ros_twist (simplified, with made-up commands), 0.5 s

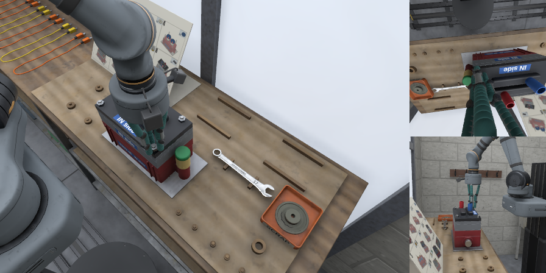R 350 -55 1040, 0 0 -100, -59 81 0, 16. Base. Camera 155 -365 1560, 46 37 -81, 65 -76 2

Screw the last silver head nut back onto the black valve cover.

twist: {linear: {x: 0.000, y: 0.000, z: -0.001}, angular: {x: 0.00, y: -0.01, z: -2.15}}
gripper: {position: 0.012}
cmd_vel: {linear: {x: 0.000, y: 0.000}, angular: {z: 0.000}}
